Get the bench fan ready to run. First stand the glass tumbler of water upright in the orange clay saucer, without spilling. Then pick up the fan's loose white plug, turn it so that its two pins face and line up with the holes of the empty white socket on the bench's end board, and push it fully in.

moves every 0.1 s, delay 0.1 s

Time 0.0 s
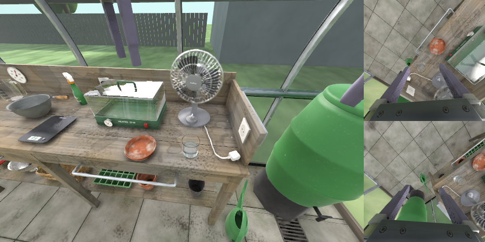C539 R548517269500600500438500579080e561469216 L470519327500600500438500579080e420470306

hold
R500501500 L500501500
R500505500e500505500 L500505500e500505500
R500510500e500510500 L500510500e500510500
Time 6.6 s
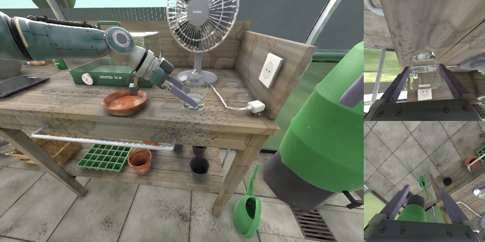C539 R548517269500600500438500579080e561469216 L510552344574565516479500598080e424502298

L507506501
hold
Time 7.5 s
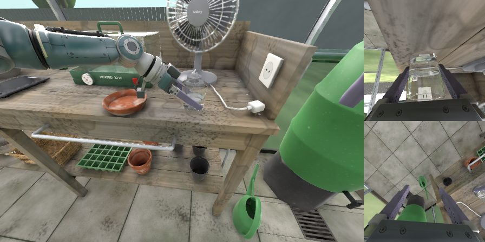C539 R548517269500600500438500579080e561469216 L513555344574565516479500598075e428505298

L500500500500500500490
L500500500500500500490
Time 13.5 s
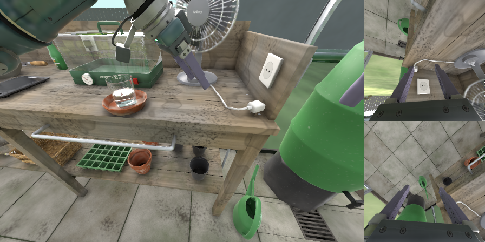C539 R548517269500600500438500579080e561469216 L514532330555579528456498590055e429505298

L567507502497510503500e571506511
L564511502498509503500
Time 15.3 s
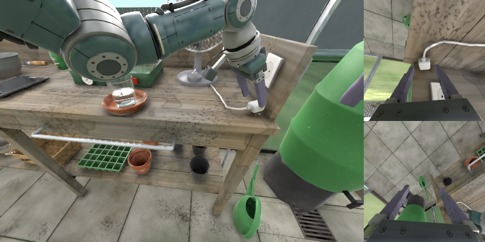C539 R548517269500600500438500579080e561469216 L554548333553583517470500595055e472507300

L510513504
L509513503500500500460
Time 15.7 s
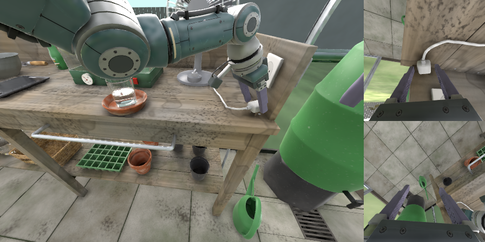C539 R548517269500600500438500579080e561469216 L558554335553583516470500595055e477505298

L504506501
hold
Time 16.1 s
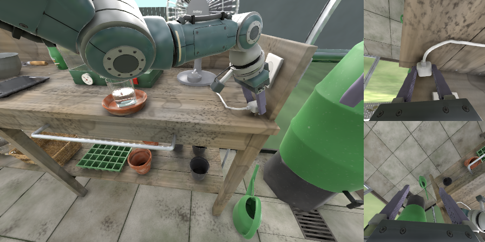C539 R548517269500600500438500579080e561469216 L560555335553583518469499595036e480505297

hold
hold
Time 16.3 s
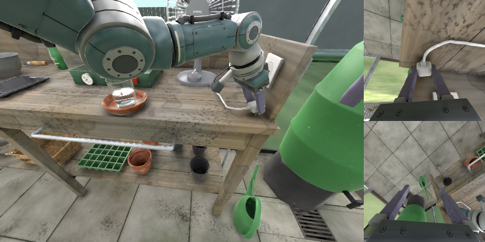C539 R548517269500600500438500579080e561469216 L560555335553583518469499595035e479505297

hold
hold
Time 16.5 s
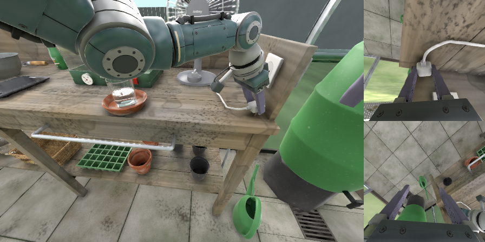C539 R548517269500600500438500579080e561469216 L560555335553583518469499595035e479505297

hold
L496494502499501500500
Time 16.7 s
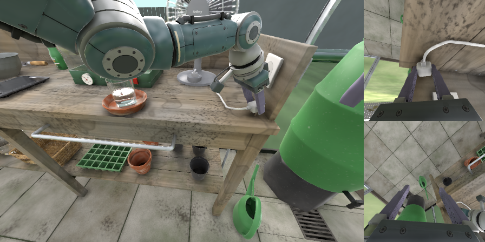C539 R548517269500600500438500579080e561469216 L560555335553583518469499595035e479505297

L491488503499503500500
L482488506500507500500
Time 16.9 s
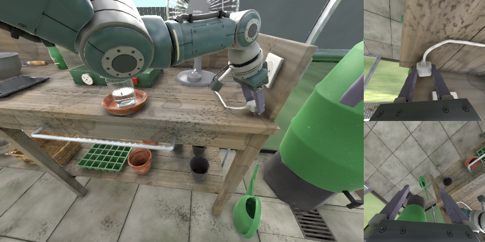C539 R548517269500600500438500579080e561469216 L558554336553583517470500595035e479505298

L475493508500510500500
L472498510500512500500
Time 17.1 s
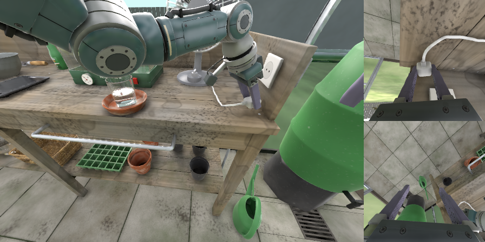C539 R548517269500600500438500579080e561469216 L554552337554583514475500597035e476505300

L474499510500512500500
L478500509500510500500
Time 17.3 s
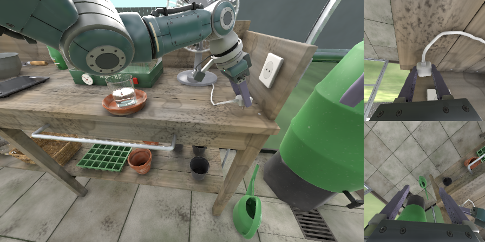C539 R548517269500600500438500579080e561469216 L549552339555583509484500599035e471505302

L481501507500509500500
L485503506500507500500
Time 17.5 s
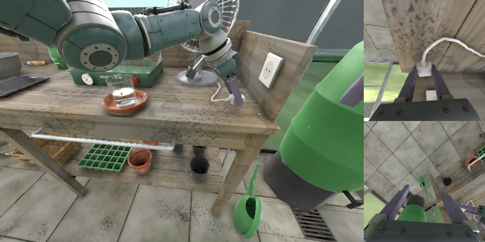C539 R548517269500600500438500579080e561469216 L544552340555583505490500600035e468505303

L489506504500505500500
L494509502
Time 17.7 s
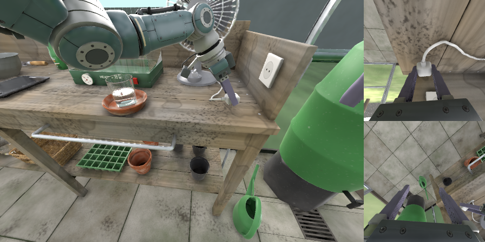C539 R548517269500600500438500579080e561469216 L542552341555583502495500600035e466504304

L497510501501501500525
hold
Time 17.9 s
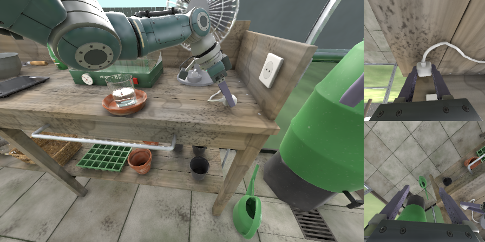C539 R548517269500600500438500579080e561469216 L540554342555583502497500600035e465504304

L500503501
hold
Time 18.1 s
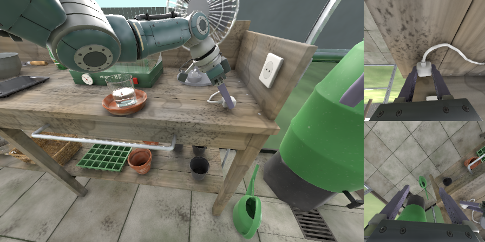C539 R548517269500600500438500579080e561469216 L540555342555583502497500600035e465505304

hold
hold
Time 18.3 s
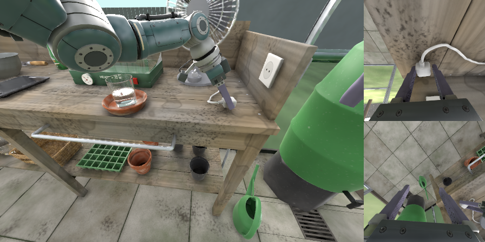C539 R548517269500600500438500579080e561469216 L540556342555583502497500600046e465505304

hold
hold
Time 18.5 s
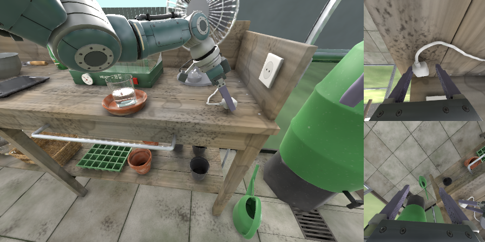C539 R548517269500600500438500579080e561469216 L540556342555583502497500600060e465505304

hold
hold
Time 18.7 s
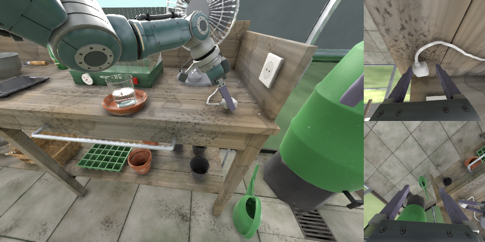C539 R548517269500600500438500579080e561469216 L540556342555583502497499600060e465505304

L494491498
L488481497500499500500
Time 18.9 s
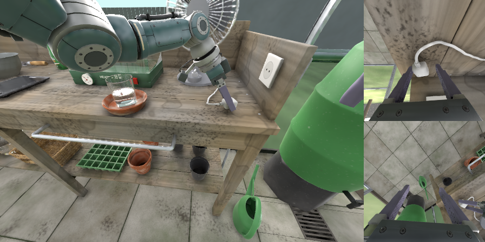C539 R548517269500600500438500579080e561469216 L540555342555583502497500600060e465505304

L484475497499493500500
L486474495498486501500
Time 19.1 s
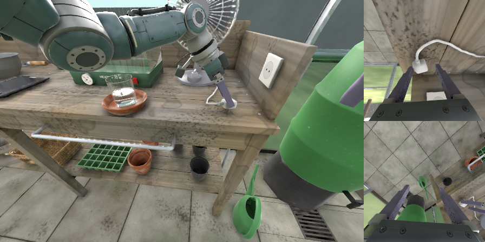C539 R548517269500600500438500579080e561469216 L537551341555583503495499600060e462505304

L493483494497477501500
L501492495497470501500
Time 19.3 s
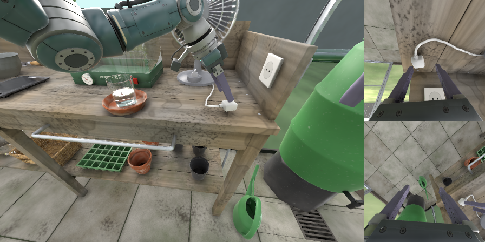C539 R548517269500600500438500579080e561469216 L535545340554584509483501599060e457505305

L506498495496467501500
L507498495496466501500
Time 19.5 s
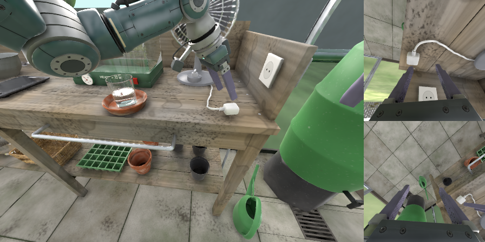C539 R548517269500600500438500579080e561469216 L535545339551584519462502593060e456507304

L506498494496465501500
L505499494496465501500
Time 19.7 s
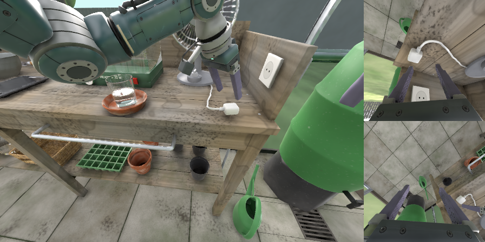C539 R548517269500600500438500579080e561469216 L537544338544585528441504581060e459508302

L505499494497465501500
L504499494497465502500
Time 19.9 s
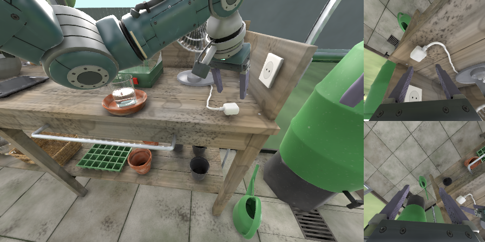C539 R548517269500600500438500579080e561469216 L537544337536586535423506564060e464510300

L504498493497466502500
L504498492496466501500
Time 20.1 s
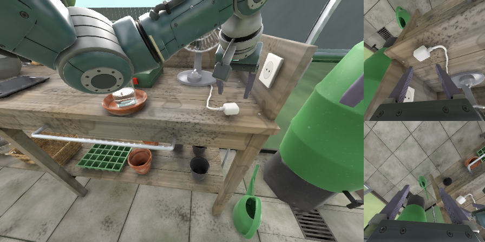C539 R548517269500600500438500579080e561469216 L538544336525588541410506543060e471510297

L504499492497468501500
L503499493497471501500
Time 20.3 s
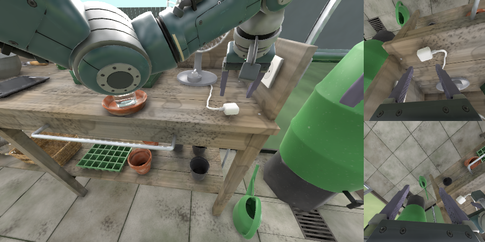C539 R548517269500600500438500579080e561469216 L539543334515589543402506521060e478509294

L502499494498475501500
L502499494498479501500
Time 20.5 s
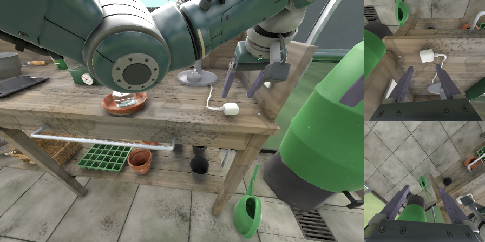C539 R548517269500600500438500579080e561469216 L540543333505590544400505501060e484507292

L502499495499484501500
L501499497499489500500
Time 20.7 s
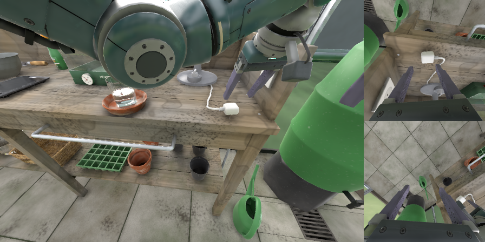C539 R548517269500600500438500579080e561469216 L540543331498590543401504487060e489505290

hold
hold
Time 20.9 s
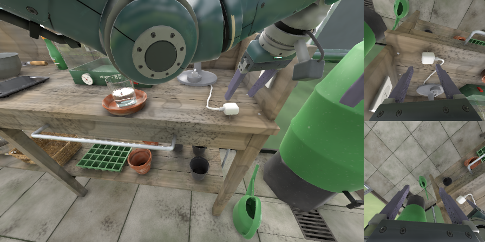C539 R548517269500600500438500579080e561469216 L540543331496591542402504480060e492503289

L500500500500500500500
hold
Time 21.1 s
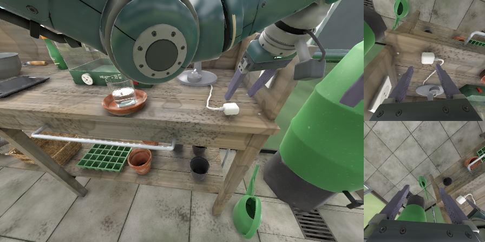C539 R548517269500600500438500579080e561469216 L540543331496591542402504480060e492503289

hold
hold
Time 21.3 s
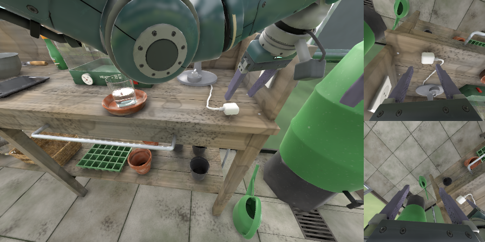C539 R548517269500600500438500579080e561469216 L540543331495591542402504480060e492503289

hold
L498503496500503499500
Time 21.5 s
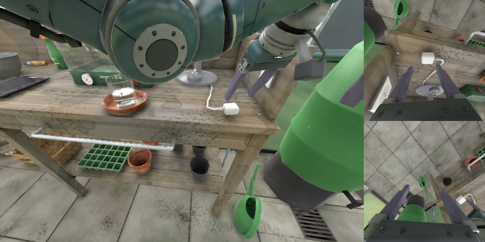C539 R548517269500600500438500579080e561469216 L540543331495591542402504480060e492503289

L496505491500507499500
L494508486500510499500
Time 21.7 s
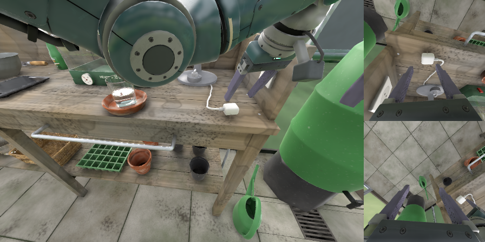C539 R548517269500600500438500579080e561469216 L540544330497591542402505483060e491504289

L494509485500511498500
L495513491500509499500
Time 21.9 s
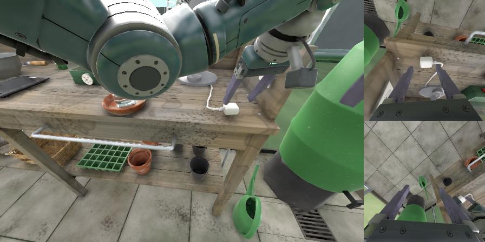C539 R548517269500600500438500579080e561469216 L539545327501591542401506490060e488508288

L497517498500506499500
L499518504
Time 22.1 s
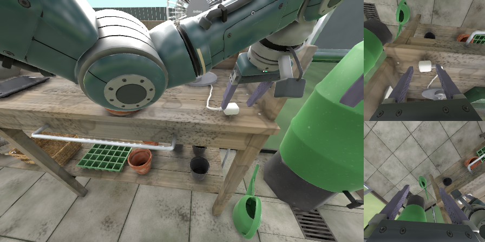C539 R548517269500600500438500579080e561469216 L538548325505591542400507496060e484511288

L500517506500501500460
L501514506500500500460
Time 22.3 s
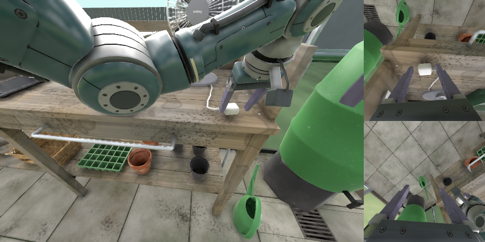C539 R548517269500600500438500579080e561469216 L537552326506590542400507498060e482512287

L501512506500500500460
L500507503
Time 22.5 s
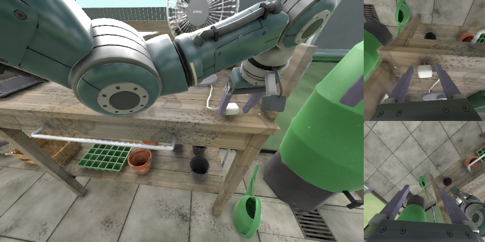C539 R548517269500600500438500579080e561469216 L538554327505590542400507498060e482513287

hold
L500500500500500500460
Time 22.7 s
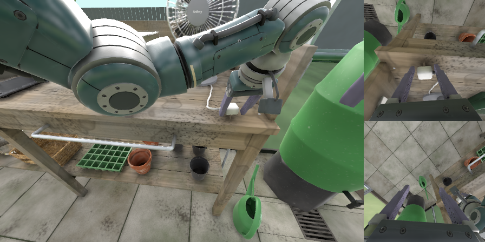C539 R548517269500600500438500579080e561469216 L538556328506590542400507498047e482513287

L500500500500500500460
L500500500500500500490
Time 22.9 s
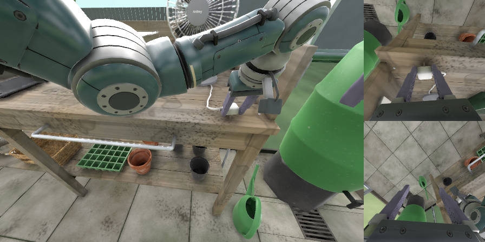C539 R548517269500600500438500579080e561469216 L538556328506590542400507498039e482513287

L500500500500500500490
L500500500500500500490
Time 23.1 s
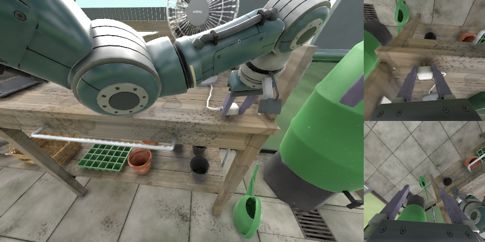C539 R548517269500600500438500579080e561469216 L538556328506590542400507498039e482513287

hold
hold
